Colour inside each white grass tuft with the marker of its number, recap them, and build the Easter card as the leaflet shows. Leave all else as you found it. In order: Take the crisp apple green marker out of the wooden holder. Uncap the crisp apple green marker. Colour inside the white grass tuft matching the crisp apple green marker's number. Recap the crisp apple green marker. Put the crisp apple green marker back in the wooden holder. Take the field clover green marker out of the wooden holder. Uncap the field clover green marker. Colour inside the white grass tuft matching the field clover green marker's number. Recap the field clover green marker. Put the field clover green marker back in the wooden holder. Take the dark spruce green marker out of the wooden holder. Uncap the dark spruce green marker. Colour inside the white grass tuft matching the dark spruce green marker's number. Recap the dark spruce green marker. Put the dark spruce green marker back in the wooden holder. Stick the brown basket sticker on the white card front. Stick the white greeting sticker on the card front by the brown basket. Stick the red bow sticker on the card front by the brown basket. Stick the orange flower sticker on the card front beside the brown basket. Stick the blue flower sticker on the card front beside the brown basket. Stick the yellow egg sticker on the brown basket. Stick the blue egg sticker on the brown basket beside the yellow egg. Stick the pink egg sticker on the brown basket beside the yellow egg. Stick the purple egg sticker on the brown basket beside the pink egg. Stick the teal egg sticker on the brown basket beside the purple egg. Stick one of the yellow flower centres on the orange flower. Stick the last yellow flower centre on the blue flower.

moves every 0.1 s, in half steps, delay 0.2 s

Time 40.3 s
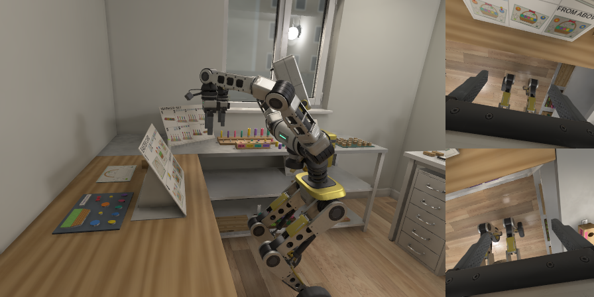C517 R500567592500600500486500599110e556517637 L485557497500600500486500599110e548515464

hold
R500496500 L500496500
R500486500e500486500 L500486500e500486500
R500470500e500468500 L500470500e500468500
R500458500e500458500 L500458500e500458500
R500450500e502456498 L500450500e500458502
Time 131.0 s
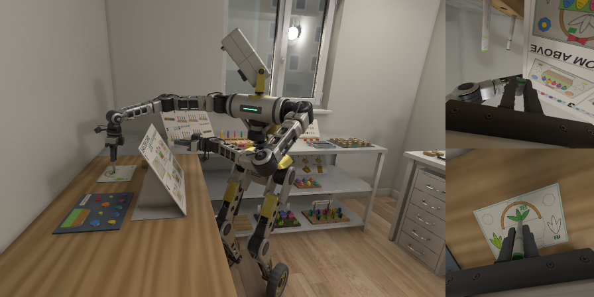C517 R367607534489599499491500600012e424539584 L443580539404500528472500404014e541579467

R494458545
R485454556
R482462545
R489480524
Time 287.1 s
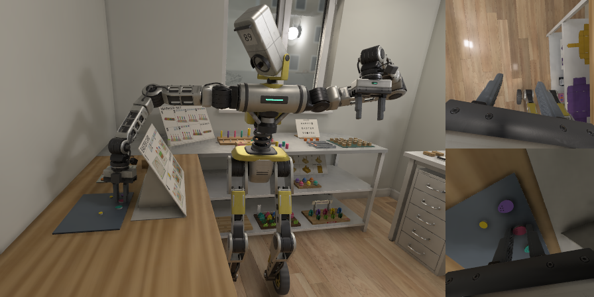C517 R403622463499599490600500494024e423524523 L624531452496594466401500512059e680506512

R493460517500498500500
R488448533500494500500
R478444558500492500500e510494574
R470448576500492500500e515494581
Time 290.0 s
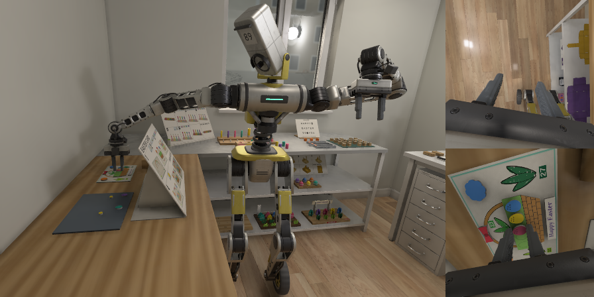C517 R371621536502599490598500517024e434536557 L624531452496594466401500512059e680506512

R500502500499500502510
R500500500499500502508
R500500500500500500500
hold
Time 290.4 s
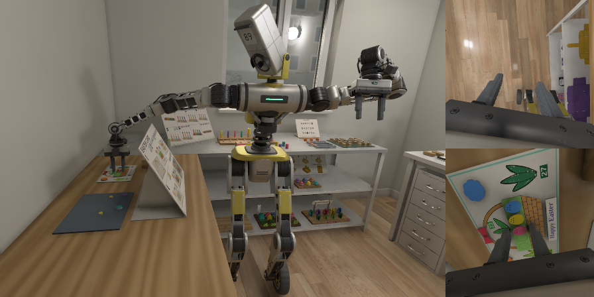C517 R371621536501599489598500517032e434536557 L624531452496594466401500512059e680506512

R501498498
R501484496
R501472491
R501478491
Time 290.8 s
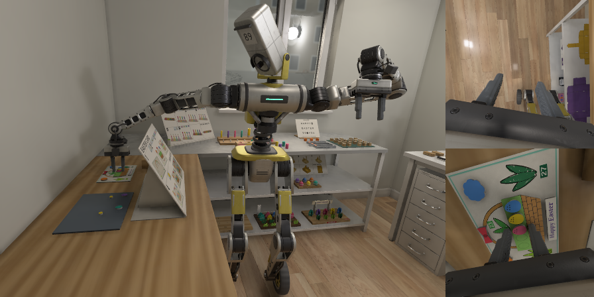C517 R371620536502599490598500517032e434535557 L624531452496594466401500512059e680506512

hold
R500498500
R500500500500500500475
hold
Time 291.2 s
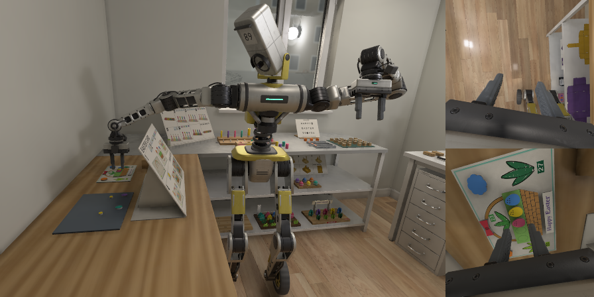C517 R371617535502599490598500517032e434533558 L624531452496594466401500512059e680506512

hold
hold
R500502500
R500510500
R500518500
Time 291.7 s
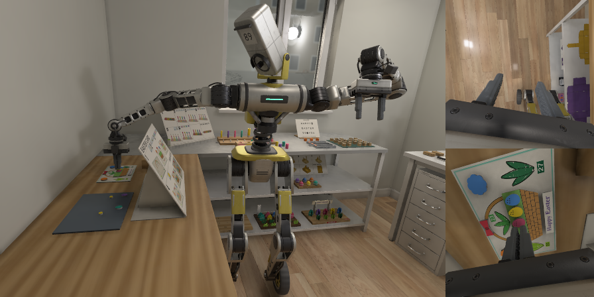C517 R371617535502599490598500517004e434533558 L624531452496594466401500512059e680506512

R500520500
R499514502
R500508500
hold
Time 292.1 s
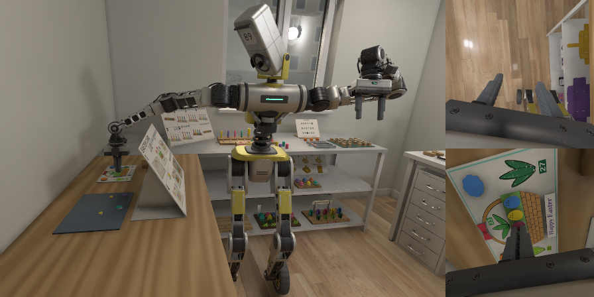C517 R371620535502599490598500517004e433535557 L624531452496594466401500512059e680506512

hold
R500502500
R500492500
R501484498e503494509
R504474493500500500505e505490513
R512462482502500501500
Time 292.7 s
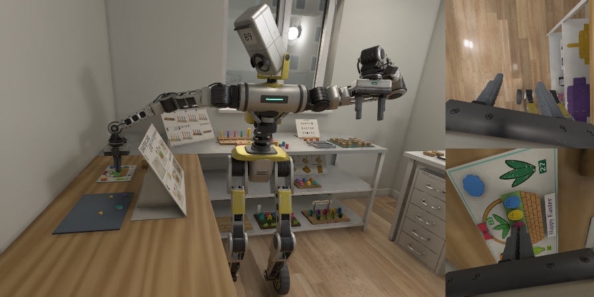C517 R371619535502599490598500517004e434534558 L624531452496594466401500512059e680506512

R524452465503500502529
R536448447505500503500
R544452431508498503500
R547464416506498502500
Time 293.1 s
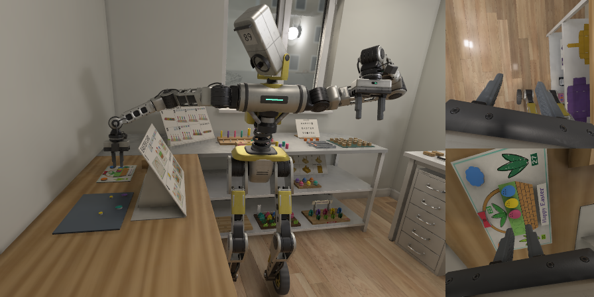C517 R375611529500600492598501517034e435526562 L624531452496594466401500512059e680506512

R549476410506500502500e486476478
R548488407507500500500e482488469
R547498406507500500503e475492454
R545510405507498500500e474496446
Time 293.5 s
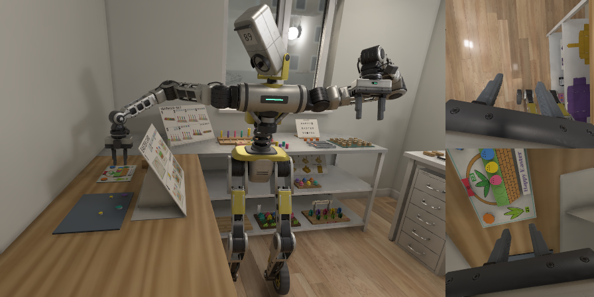C517 R385603511498600497598502518034e433519558 L624531452496594466401500512059e680506512

R544518407507498500500e472502435
R542530410510500500500e471512422
R536540415510500500500
R527546429509498501500
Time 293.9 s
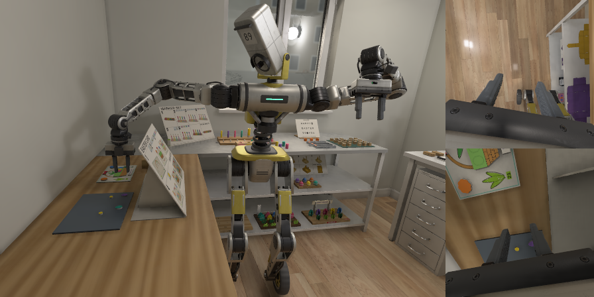C517 R395606491498600503598501519037e426520543 L624531452496594466401500512059e680506512

R520548449507498500500
R511538469504500501500
R505524486502500501500
R501512498
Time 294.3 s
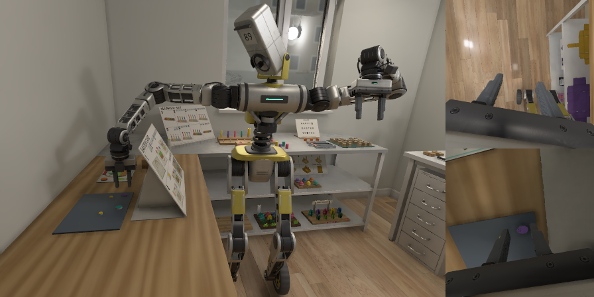C517 R400616477498600510598500520037e423522527 L624531452496594466401500512059e680506512

R500504500
hold
hold
R500504500
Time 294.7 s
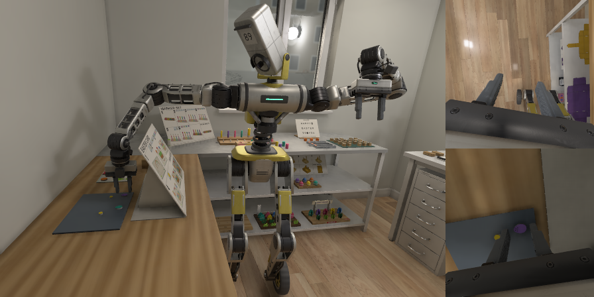C517 R401618476498599510598500520037e423523526 L624531452496594466401500512059e680506512

R500510500
R500514500
R499516502
R500512500
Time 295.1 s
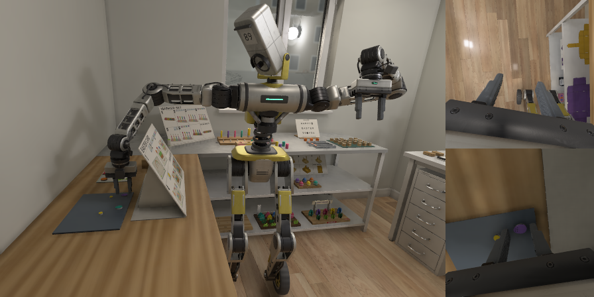C517 R401620476498599510598500520037e423523525 L624531452496594466401500512059e680506512

R500508500
R500504500
hold
hold
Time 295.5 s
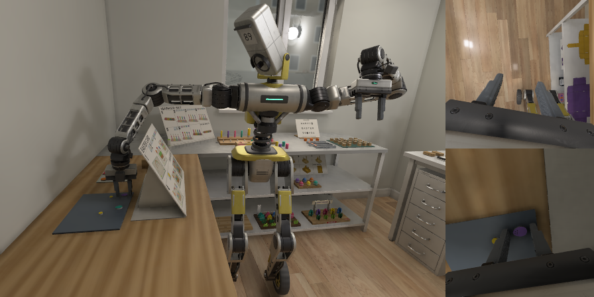C517 R401622476498599510598500520037e423523523 L624531452496594466401500512059e680506512

R500500500500500500484
hold
hold
hold
hold
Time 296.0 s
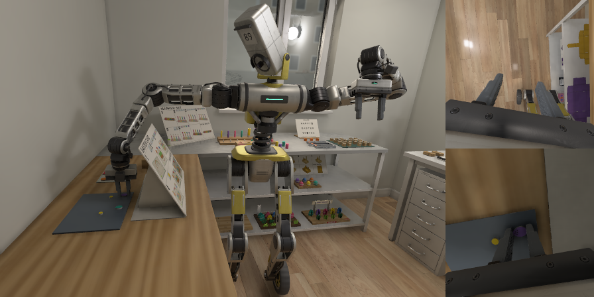C517 R401622476498599510598500520024e423523523 L624531452496594466401500512059e680506512

R500500500500500500495
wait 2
R500490500
R498478503
R493460514
R486446527
R476440546e508492566
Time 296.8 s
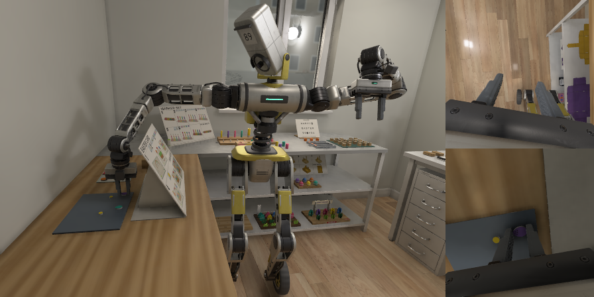C517 R400619477498599510598500520024e423522527 L624531452496594466401500512059e680506512

R467444562500502500500e514494572
R462456578
R457468589
R453480591
